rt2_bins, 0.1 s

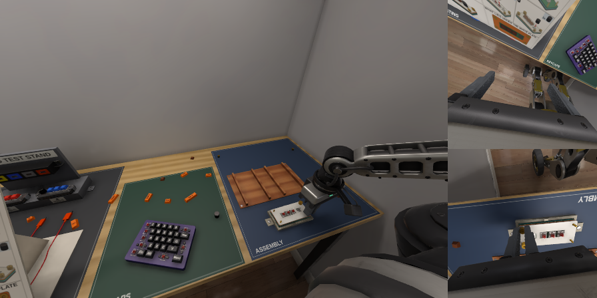R 227 -419 859, 0 0 -100, 9 100 0, 11. L 297 314 1081, 0 0 -100, 0 -100 0, 110. Base. Head -29 36. Camera 117 -42 1302, 71 -39 -58, -48 -88 0

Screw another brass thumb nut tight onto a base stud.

0 128 128 128 128 128 127 242 128 128 128 128 128 128 0 128 128 128 128 128
